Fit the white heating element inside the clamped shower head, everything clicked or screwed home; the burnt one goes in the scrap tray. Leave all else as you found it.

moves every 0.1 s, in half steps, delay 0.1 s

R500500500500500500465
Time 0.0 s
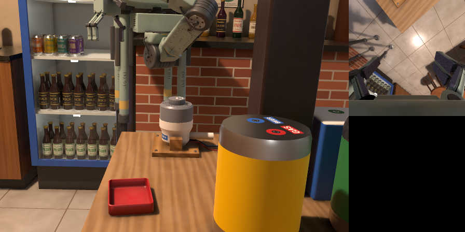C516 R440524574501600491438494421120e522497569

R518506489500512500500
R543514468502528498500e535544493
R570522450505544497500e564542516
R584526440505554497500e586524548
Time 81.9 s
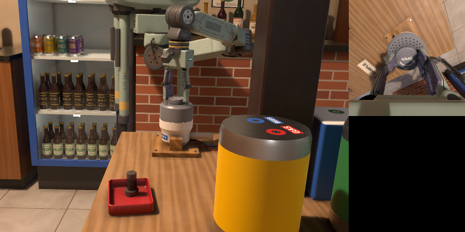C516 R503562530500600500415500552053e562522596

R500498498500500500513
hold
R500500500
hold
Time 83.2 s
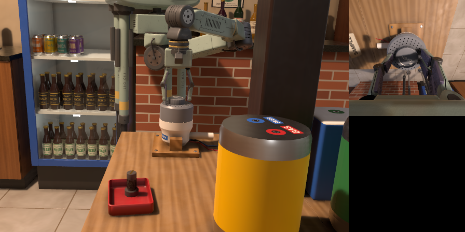C516 R503561530500600500402500482066e561514599

R500498500500398500500e490460515
R500500500500398500500e497484508
R502500500500398500500
R500500500500406500500
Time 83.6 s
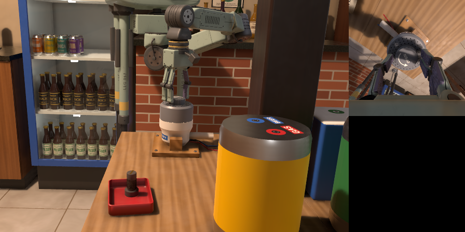C516 R503561530500600500447500415066e560510600

R500500500500416500500e502506498
R500500500500440500500
R500502500500470500500
R500500500500492500500
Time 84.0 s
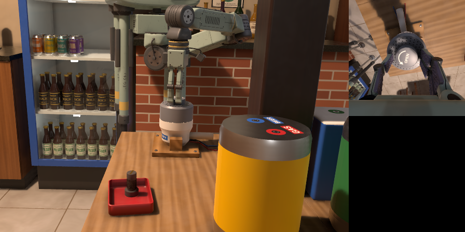C516 R504562530500600500488500401066e560510600

hold
R500500500500502500477
hold
hold
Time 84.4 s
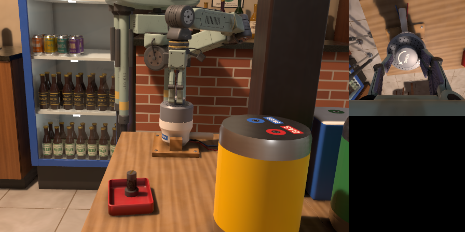C516 R503561530500600500488500401064e560510600

hold
hold
R500500498
hold
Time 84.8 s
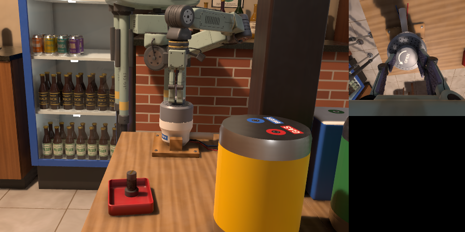C516 R503561530500600500488500401053e560510600

hold
hold
hold
R500502498500532500500
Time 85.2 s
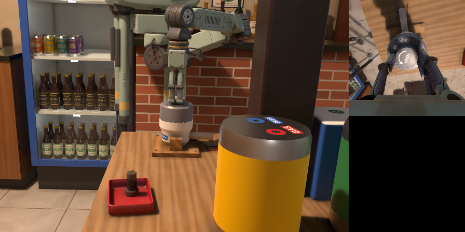C516 R503561530500600500488500401053e560510600

R500502498500566500500
R500502498500592500500e508538487
R500502498500606500500
R500500498500608500500e506536487
